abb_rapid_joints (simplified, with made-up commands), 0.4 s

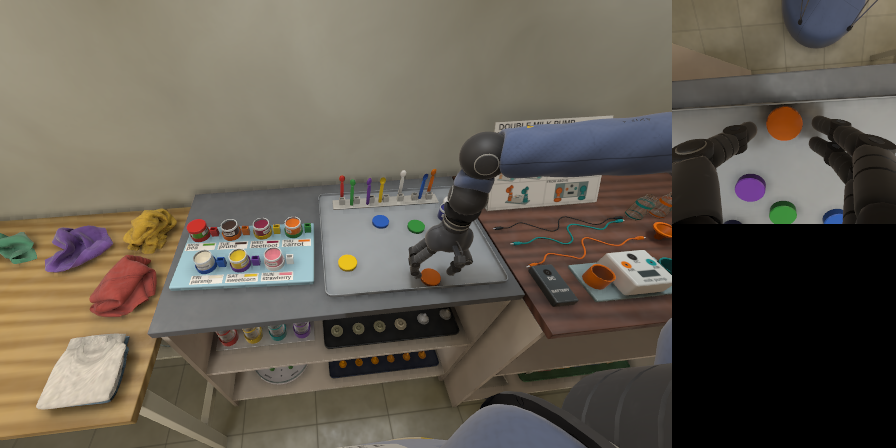R joints 103 71 -121 131 -72 -9 74, 514 -413 51, 1 2 -100, 29 96 3, 70, tips 0 -47 177, 15 46 178, -15 46 178. Torso joints 765. Base. Head -15 46. Camera 132 -30 722, 67 -18 -72, -26 -97 0
MoveAbsJ [103.3,70.8,-121.3,130.5,-71.6,-8.6,74.0], v10, fine, tool0;
g_MoveTo 70.4;
Set_thumb [0.0,-47.2,176.8];
Set_index [15.2,45.8,178.4];
Set_middle [-15.2,45.6,178.1];
Set_torso [765.1];
Set_base [0.0,0.0,0.0];
Set_head [-15.2,46.0];

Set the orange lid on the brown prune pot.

MoveAbsJ [101.3,70.4,-121.6,129.7,-70.0,-10.1,73.3], v50, fine, tool0;
g_MoveTo 59.4;
Set_thumb [0.0,-42.2,176.8];
Set_index [15.2,40.8,178.5];
Set_middle [-15.2,40.6,178.1];
